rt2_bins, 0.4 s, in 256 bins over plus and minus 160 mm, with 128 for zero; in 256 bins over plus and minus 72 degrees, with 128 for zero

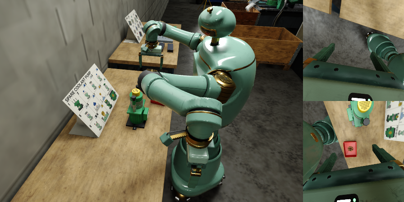R 393 -64 343, 1 1 -100, 100 -5 1, 110. L 205 580 360, 0 0 -100, 0 -100 0, 110. Base. Camera 299 899 853, 7 -78 -63, -99 -10 2

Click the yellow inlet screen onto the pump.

1 128 128 128 128 128 128 0 128 128 128 128 128 128 0 128 128 128
